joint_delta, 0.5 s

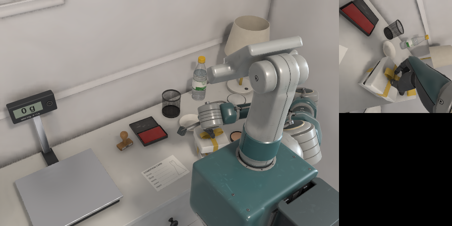R joints 55 58 -74 133 28 -112 76, 421 -238 101, -13 -36 -92, 94 -34 0, 3, tips 15 36 124, 15 62 125, 7 45 62, -10 43 56, -22 42 51. Torso joints 749. Camera -224 409 965, 62 -44 -65, -56 -83 2

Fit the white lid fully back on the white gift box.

R550462398497461457550497t501509497i502491498m500500500r500500500l501500500
